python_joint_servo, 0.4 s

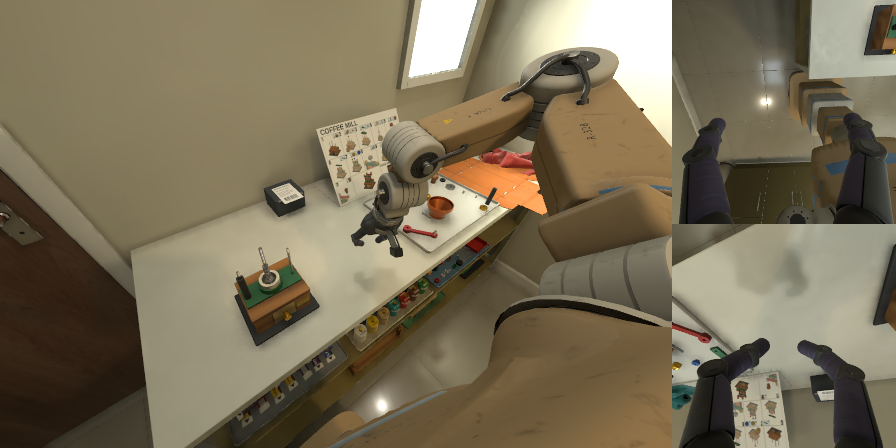R joints 119 54 -129 128 -68 -19 91, 388 -376 143, 36 -14 -92, 36 93 0, 30, tips 0 -24 146, 0 23 146. L joints 170 22 -143 100 -77 65 -130, 317 298 438, 0 0 -100, 0 -100 0, 126, tips 0 75 146, 0 -74 147. Torso joints 516. Base. Head -36 42. Camera 88 -50 592, 60 -43 -67, -58 -81 0
right.servo_j([2.081, 0.937, -2.247, 2.234, -1.188, -0.337, 1.584])
right.gripper.move(0.030)
right.move_thumb(0.000, -0.024, 0.146)
right.move_index(0.000, 0.023, 0.146)
left.servo_j([2.964, 0.376, -2.497, 1.743, -1.337, 1.142, -2.264])
left.gripper.move(0.126)
left.move_thumb(0.000, 0.075, 0.146)
left.move_index(0.000, -0.074, 0.147)
torso.move(0.516)
base.move(0.000, 0.000, 0.000)
head.move(-0.623, 0.729)

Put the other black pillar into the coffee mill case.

right.servo_j([2.065, 1.312, -2.188, 2.031, -1.225, -0.336, 1.166])
left.servo_j([2.960, 0.379, -2.494, 1.747, -1.335, 1.136, -2.258])
torso.move(0.517)
